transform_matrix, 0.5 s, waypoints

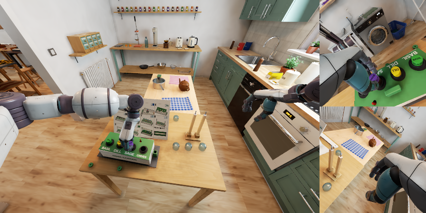R 596 -404 344, 0 0 -100, 98 18 0, 45, tips 21 25 153, 34 90 155, 9 91 155. L 471 222 150, 0 0 -100, 100 -5 0, 21, tips 22 -35 154, 34 -76 155, 9 -77 155. Base. Camera 160 10 715, 75 9 -65, 12 -99 0
right matrix: -0.184 0.983 -0.001 0.596 0.983 0.184 0.002 -0.404 0.002 -0.001 -1.000 0.344; gripper: 0.045; thumb: 0.021 0.025 0.153; index: 0.034 0.090 0.155; middle: 0.009 0.091 0.155
left matrix: 0.053 0.999 0.003 0.471 0.999 -0.053 -0.001 0.222 -0.001 0.003 -1.000 0.150; gripper: 0.021; thumb: 0.022 -0.035 0.154; index: 0.034 -0.076 0.155; middle: 0.009 -0.077 0.155
base: 0.000 0.000 0.000

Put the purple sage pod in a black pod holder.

right matrix: -0.187 0.982 -0.001 0.596 0.982 0.187 0.001 -0.404 0.001 -0.001 -1.000 0.343; thumb: 0.021 0.024 0.153; index: 0.034 0.091 0.155
left matrix: 0.053 0.999 0.005 0.471 0.999 -0.053 -0.002 0.222 -0.002 0.005 -1.000 0.127; gripper: 0.006; thumb: 0.023 -0.041 0.152; index: 0.033 -0.070 0.153; middle: 0.009 -0.076 0.154
base: -0.001 0.000 0.000
